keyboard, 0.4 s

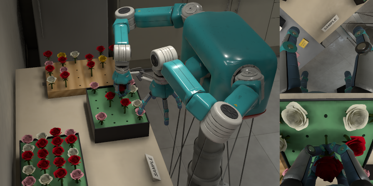R -44 1159 1505, 0 100 -1, -54 0 -84, 1, tips 0 -6 123, 7 0 122, 0 9 123, -7 0 123. L 101 954 1155, 0 100 0, -26 0 96, 126, tips 0 73 123, 73 0 123, 0 -73 123, -73 0 123. Base. Camera 1259, 2 61 79, 100 -3 0

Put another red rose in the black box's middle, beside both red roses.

R> d3 f25 w2 x1 thumb 0 3 -2 index -5 0 -4 middle 0 -5 -4 ring 5 0 -4
